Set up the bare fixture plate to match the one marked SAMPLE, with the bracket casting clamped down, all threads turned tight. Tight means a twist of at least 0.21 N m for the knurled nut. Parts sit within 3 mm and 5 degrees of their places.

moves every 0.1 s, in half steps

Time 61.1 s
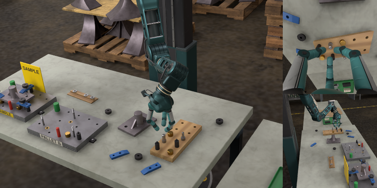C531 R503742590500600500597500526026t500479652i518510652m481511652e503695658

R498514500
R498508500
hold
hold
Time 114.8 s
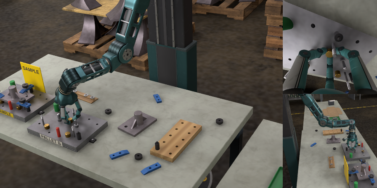C531 R401756636500600500571500430021t500481652i516509651m483510652e463694668

Rt500498500i502501500m499501500
Rt500498500i502501500m498501500
Rt500496500i504503500m496502500
Rt500495501i505503501m496502500
Rm496502500
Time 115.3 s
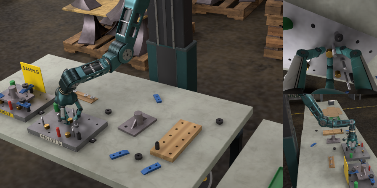C531 R401756636500600500571500430029t500477652i519511651m480511652e463694668

hold
Rt500499500
Rt500499500i501501500
R500496500
R500476500
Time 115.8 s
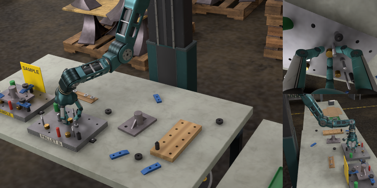C531 R401756636500600500571500430034t500474652i522513652m478513652e463694668

R502456500
R507440496500496500500
R520438489500492500500
R546446475502484500500
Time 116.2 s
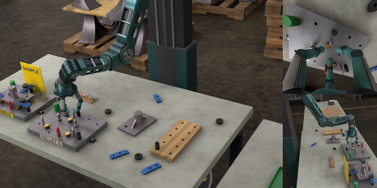C531 R404744635499600499574500432034t500474652i522513652m478513652e465694668

R571460459502476500500
R587474450500470500500
R596484445500466498500
R600488443500464498500
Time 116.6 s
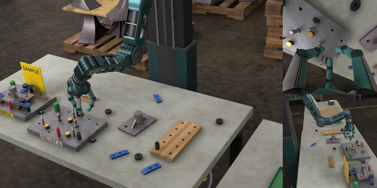C531 R422739624499600500587501450034t500474652i522513652m478513652e473697668

R600486443500464498500
R600488443500464498500
R600488443500464498500
R600488443500464498500
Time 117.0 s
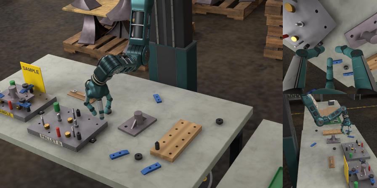C531 R442736612499600500597501474034t500474652i522513652m478513652e482698667

R600486443500464498500
R599486441500464500500
R599486441500464500500
R600488443500464498500
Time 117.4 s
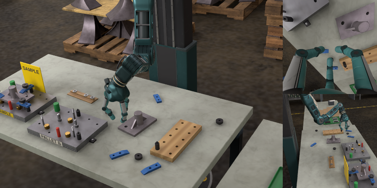C531 R463733600499600500600501500034t500474652i522513652m478513652e488697662

R600488443500464498500
R600486443500464498500
R600486443500464498500
R594488446500466498500
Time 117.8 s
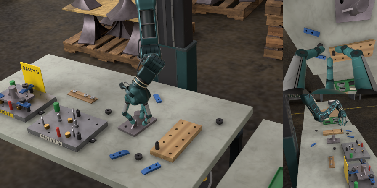C531 R483731588499600500597501525034t500474652i522513652m478513652e495694656

R585490452500470498500
R565492463500478498500
R543492474498484498500
R522496487
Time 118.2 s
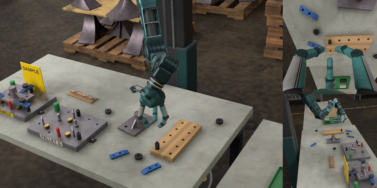C531 R495729581500600500592500539034t500474652i522513652m478513652e501691650

R507498496500496500500
R500500500
hold
hold
R500510500e500510502
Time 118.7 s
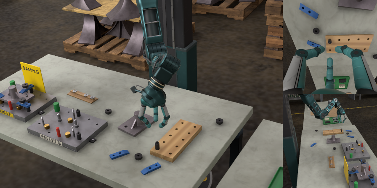C531 R496729581500600500592500540034t500474652i522513652m478513652e501691650

R500526500e500528500
R500542500e500544500
R500550500e500550502
R500552500e498548502
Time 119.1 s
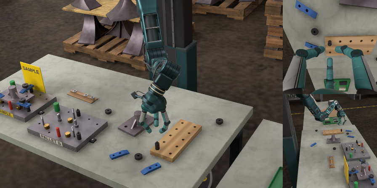C531 R496737581500600500592500540034t500474652i522513652m478513652e501698650

R500548500e498546502
R500536500e500542500
hold
hold
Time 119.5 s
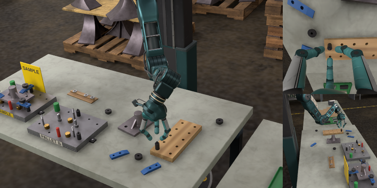C531 R496744581500600500592500540034t500474652i522513652m478513652e501706650

hold
hold
hold
R500522500t500502500i499499500m501499500
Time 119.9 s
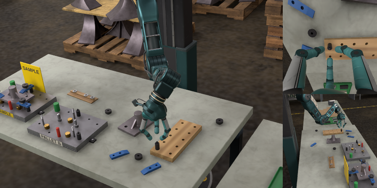C531 R496744581500600500592500540034t500474652i522513652m478513652e501706650

R500540500t500502499i498499499m502499499
R500552500t500505498i493496497m507496497
R500548500t500500501i500500501m500500501
R500540500t500503499i497498499m503498499
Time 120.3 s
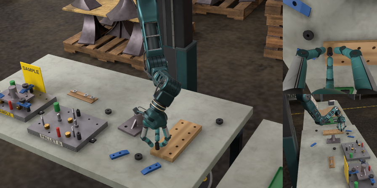C531 R496754580500600501592500540028t500477652i519511651m481511651e501707651

R500526500t500499501i502501502m498501502
R500514500
hold
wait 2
Rt500505500i495497500m505497500
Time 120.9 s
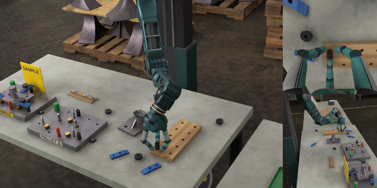C531 R496757580500600500592500540030t500477652i520512653m480512653e501707652

Rt500511500i491495500m509495500
Rt500503499i496497498m504498498
Rt500501500i498499499m502499499
Rt500499500i496498500m501500500
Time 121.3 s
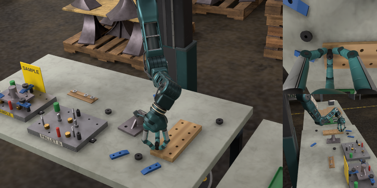C531 R496757580500600500592500540017t500483652i514508652m485509652e501707652

Rt500505499i495497499m505497499
Rt500508497i491495496m510494496
Rt500509496i490494494m511494494
R500488500
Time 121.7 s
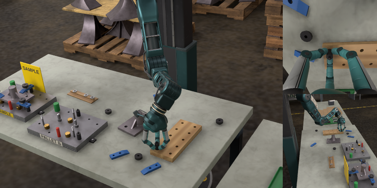C531 R496757580500600500592500540013t500485652i512507652m487508652e501707652

R500468500
R491452504500502500500
R472448512500506500500
R446456523500510500500t500508496i490494494m511494494
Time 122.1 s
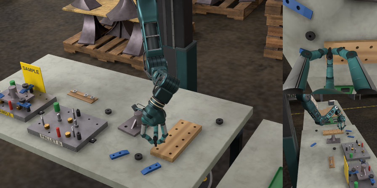C531 R494749582499600500592500538013t500485652i512507652m487508652e500707652

R421468532500514500500t500509496i489494494m512493494
R404478540500516500500
R397486544500516500500
R393488545500518500500
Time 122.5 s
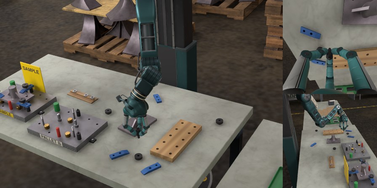C531 R476743589500600500596500529013t500485652i512507652m487508652e493710656

R392488547500518500500
R392488547502518502500
R393490545502518502500
R393488545500518502500
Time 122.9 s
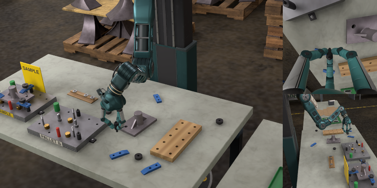C531 R453741599500600500599500516013t500485652i512507652m487508652e485711660

R393488545500518500500
R393488545500518500500
R393488545500518502500
R391488545500518502500
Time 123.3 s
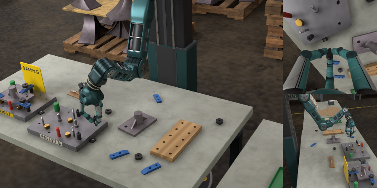C531 R432739608500600500600500503013t500485652i512507652m487508652e476710661

R391488545500518502500
R393488545500518502500
R393488545500518502500
R393488545500518502500
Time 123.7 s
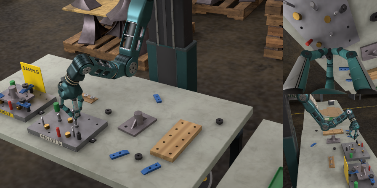C531 R409736618500600500600500490013t500485652i512507652m487508652e465707662

R393488545500518500500
R393488545500518502500
R393488545500518502500
R394488547500518502500
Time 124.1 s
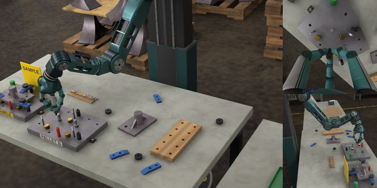C531 R387734627500600500597500477013t500485652i512507652m487508652e452701661

R393492545498518502500
R406508540498516502500
R425536531500514502500
R453554521
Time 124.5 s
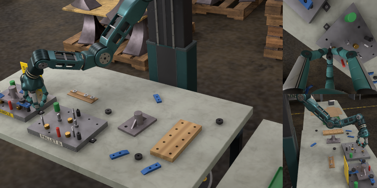C531 R368736636500600500594500466013t500485652i512507652m487508652e440692663

R479560509500504502500
R496550499
R502534498
R502520498
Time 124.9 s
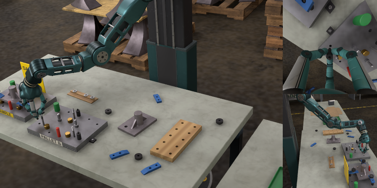C531 R365746637500600500594500465013t500485652i512507652m487508652e439692663

R502512500
hold
R500502500
R500502500i490495494m513494493
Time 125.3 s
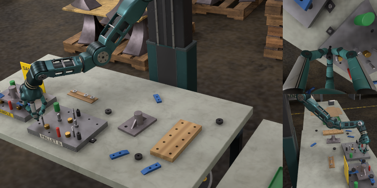C531 R365748637500600500594500465013t500485652i512507652m487508652e439692663

hold
hold
hold
R502500500
R504504499i490495495m513494493
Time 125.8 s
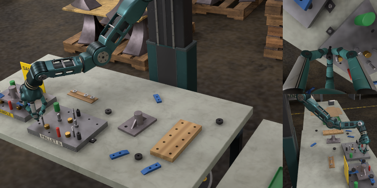C531 R365749637500600500594500465013t500485652i512507651m487508652e439692663

R504514499m513494493
R502524502m513494493
R502528500m513494493
R500526500m513494493
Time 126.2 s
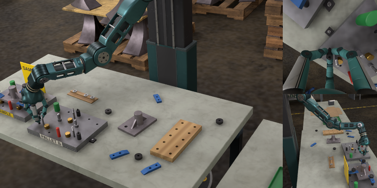C531 R366753637500600500594500465013t500485652i512507652m487508652e440692664

R500520500m513494493
R500514500m513494493
Rm513494493
Rm513495493
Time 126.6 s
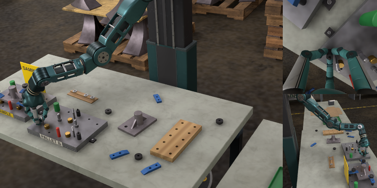C531 R366756637500600500594500465013t500485652i512507652m487507652e440692663

Rm513495493
Rm513495493
Rt500507497i492496496m510496495
Rt500502499i497499499m503499499
Rt500499500i501500500m499500500
Rt500499500i501501500
Rt500498500i502501500m499501500
Rt500498500i502501500m498501500
Rt500494500i506503500m495503500
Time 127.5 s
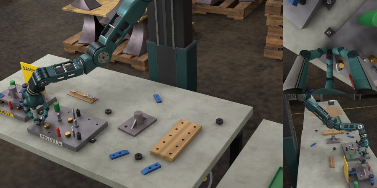C531 R366756637500600500594500465019t500482652i515509652m485509652e440692663

Rt500489500i510506500m490506500
Rt500485500i514508500m487508500
hold
hold
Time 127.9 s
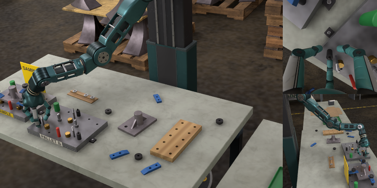C531 R366756637500600500594500465048t500467652i528516652m472516652e440692663

hold
hold
hold
R500496500
R500478500
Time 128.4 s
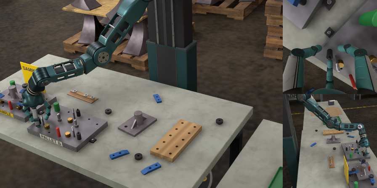C531 R366755637500600500594500465051t500466652i529517652m471517652e440692663

R502458500
R508442500500498500500
R518440500500494500500
R545448498500484500500
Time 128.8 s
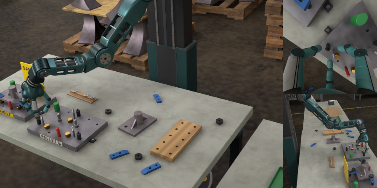C531 R368744637499600500595501467051t500466652i529517652m471517652e442694664

R571462496500474498500
R593478495502466498500
R602488495502464498500
R605492495500462498500
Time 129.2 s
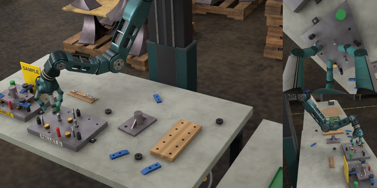C531 R387739636499600500600501490051t500466652i529517652m471517652e454704668

R605494495500462498500
R605494495500462500500
R605494495502462498500
R605494495502462498500
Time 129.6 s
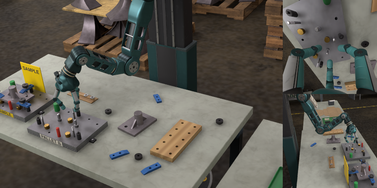C531 R409737634499600500599501517051t500466652i529517652m471517652e469712674

R605494493500462498500
R607494494500462498500
R605494495500462498500
R605494495502462498500
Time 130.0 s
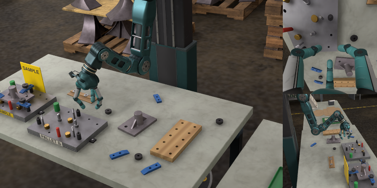C531 R430736633499600500590501543051t500466652i529517652m471517652e481716680

R605494493502462498500
R605494493500464498500
R605494495500464498500
R605494495500462498500
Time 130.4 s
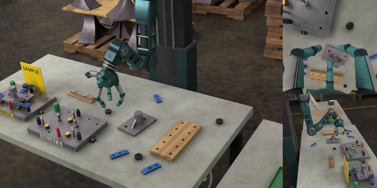C531 R449735632499600500578501562051t500466652i529517652m471517652e489718688

R605494493502462498500
R603498493502464498500
R597506494500466498500
R577520495500472498500
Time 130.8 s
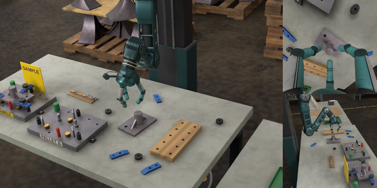C531 R472735630499600500557501582051t500466652i529517652m471517652e493719694

R552532496500480498500
R526534498
R510526498
R502518498500500498500
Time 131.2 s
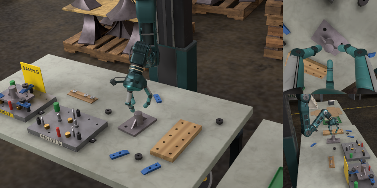C531 R477740630499600500552500585051t500466652i529517652m471517652e494718700

R500512498
hold
hold
hold
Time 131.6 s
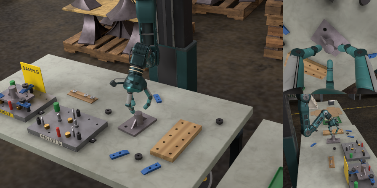C531 R477742630500600500552500585051t500466652i529517652m471517652e494718701

R500516498
R497532497500502500500
R498540498
R500536500
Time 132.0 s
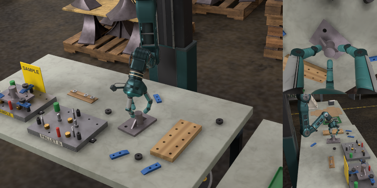C531 R477748629500600500553500585051t500466652i529517652m471517652e494718703

R500528500
R500520500
R500512500
R500504500
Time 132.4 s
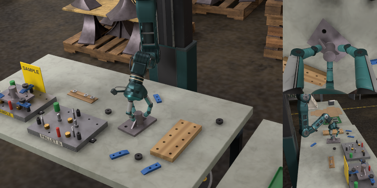C531 R477751629500600500553500585051t500466652i529517652m471517652e495718705

hold
hold
Rt500504500i496498500m504498500
Rt500510500i491495500m509495500
Rt500511500i490494500m510494500
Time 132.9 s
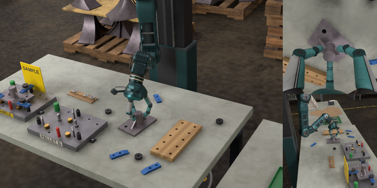C531 R477751629500600500553500585044t500470652i526515652m474515652e495718705

Rt500505500i496498500m504498500
Rt500503498i495497497m507496497
Rt500508495i488493493m515492492
Rt500507497i491495495m512493494
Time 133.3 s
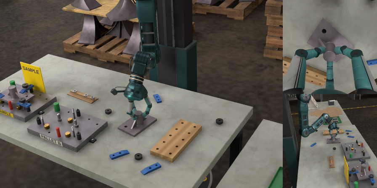C531 R477751629500600500553500585031t500476651i520511650m478513652e495718705

Rt500508497i490494495m513492493
R498488500t500510496i487492494m516491492
R496468501t500511495i486492493m517490491
R483450498500508500500t500512495i484491492m518489490
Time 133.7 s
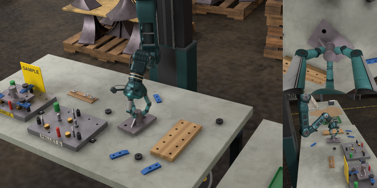C531 R476748629500600500553500585030t500477651i519511651m479512651e495718704

R464444496500518500500t500514494i482489490m521488489
R446446496500528500500t500516493i479488488m523486487
R434456497500532500500t500517492i478487487m525486486
R428466498500536500500
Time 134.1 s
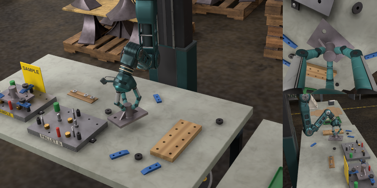C531 R465739629500600500569500572029t500477651i519511650m479512651e493719695

R424472499500538502500
R423472497500538502500
R423472497500538502500
R425472496500538500500
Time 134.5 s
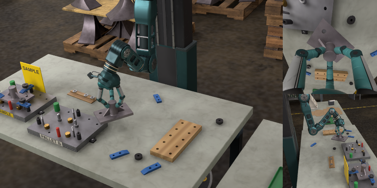C531 R449734628500600500586500551029t500477651i519511650m479512651e489718685

R423472497500538502500
R423472497500538502500
R423472497500538502500
R423472497500538500500
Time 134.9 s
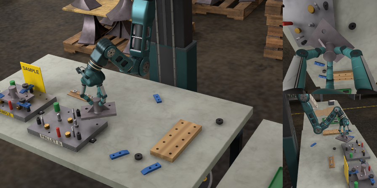C531 R433729628500600500597500526029t500477651i519511650m479512651e480715675

R423472497500538500500
R425472496500538502500
R425472496500538502500
R425472496500538502500
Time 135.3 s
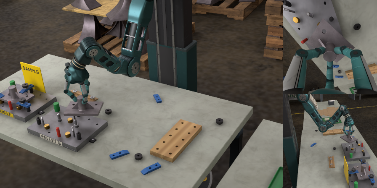C531 R417724627500600500600500499029t500477651i519511650m479512651e470710666

R423470497500538502500
R424472499500538500500
R426474498500536500500
R430488497500534502500
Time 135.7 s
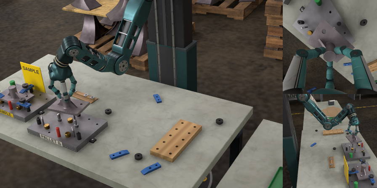C531 R402720627500600500596499473029t500477651i519511650m479512651e458703659

R438508498500532502500
R457528500500524500500
R480536501
R496532499
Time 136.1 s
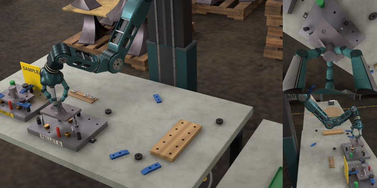C531 R394727626501600500592499460029t500477651i519511650m479512651e453699658

R502522502
R504512501
R502506502
R500502500
